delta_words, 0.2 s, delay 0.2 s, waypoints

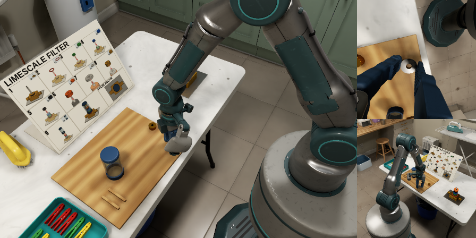R -15 832 590, 5 99 -10, 44 -11 -89, 36. Base. Camera 876, 0 76 65, 100 0 0

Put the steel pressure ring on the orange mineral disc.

R right 6 up 36 away 44 tipaway 1 tipleft 1 close 8 B500501500
